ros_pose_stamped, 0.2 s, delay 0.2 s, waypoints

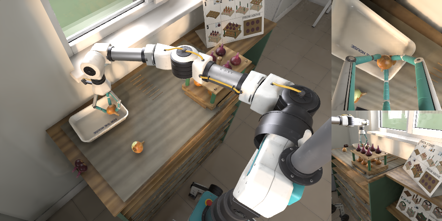R 725 -51 66, -1 0 -100, -22 -98 0, 42, tips 0 -26 198, 17 13 197, -30 16 200. Base. Camera 136 308 969, 32 -46 -83, -83 -56 -1
pose: {position: {x: 0.7250, y: -0.0509, z: 0.0663}, orientation: {x: -0.994, y: 0.111, z: 0.005, w: 0.001}}
gripper: {position: 0.0415}
thumb: {thumb_x: 0.0000, thumb_y: -0.0262, thumb_z: 0.1981}
index: {index_x: 0.0169, index_y: 0.0131, index_z: 0.1972}
middle: {middle_x: -0.0302, middle_y: 0.0155, middle_z: 0.1998}
base: {forward: 0.0000, left: 0.0000, turn_left: 0.000}

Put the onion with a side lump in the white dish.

pose: {position: {x: 0.7286, y: -0.0507, z: 0.0469}, orientation: {x: -0.994, y: 0.110, z: -0.001, w: 0.001}}
gripper: {position: 0.0264}
thumb: {thumb_x: 0.0000, thumb_y: -0.0153, thumb_z: 0.1948}
index: {index_x: 0.0151, index_y: 0.0138, index_z: 0.1970}
middle: {middle_x: -0.0091, middle_y: -0.0015, middle_z: 0.1918}
base: {forward: 0.0000, left: -0.0005, turn_left: 0.000}
